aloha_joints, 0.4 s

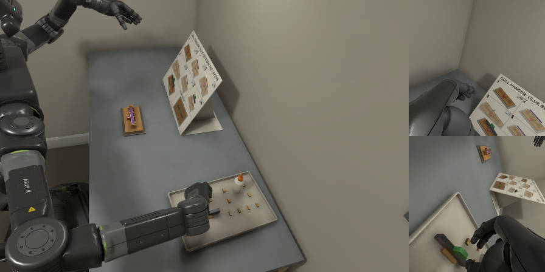R joints 81 96 -81 89 135 -56 -113, 443 -525 71, 49 -10 -86, 20 98 0, 26, tips 15 26 124, 24 68 125, 6 68 125, -10 40 66, -21 39 60. L joints 80 55 -31 120 59 -89 106, 541 227 330, 46 -64 -61, -78 -63 7, 96, tips 15 12 123, 21 -106 124, 4 -106 125, -13 -107 122, -28 -104 102. Torso joints 179. Base. Camera 151 -847 818, 44 55 -71, 84 -54 9
[1.392, 0.960, -0.541, 2.099, 1.027, -1.562, 1.852, 1.00, 0.015, 0.012, 0.123, 0.021, -0.106, 0.124, 0.004, -0.106, 0.125, -0.013, -0.107, 0.122, -0.028, -0.104, 0.102, 1.415, 1.678, -1.415, 1.551, 2.361, -0.983, -1.972, 0.28, 0.015, 0.026, 0.124, 0.024, 0.068, 0.125, 0.006, 0.068, 0.125, -0.010, 0.040, 0.066, -0.021, 0.039, 0.060, 0.179, 0.000, 0.000, 0.000]

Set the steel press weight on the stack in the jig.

[1.392, 0.961, -0.541, 2.099, 1.027, -1.562, 1.852, 1.00, 0.015, 0.012, 0.123, 0.021, -0.106, 0.124, 0.004, -0.106, 0.125, -0.013, -0.107, 0.122, -0.028, -0.104, 0.102, 1.389, 1.667, -1.448, 1.541, 2.390, -0.935, -2.013, 0.28, 0.015, 0.026, 0.124, 0.023, 0.068, 0.125, 0.006, 0.068, 0.125, -0.010, 0.040, 0.067, -0.021, 0.039, 0.060, 0.179, 0.000, 0.000, 0.000]
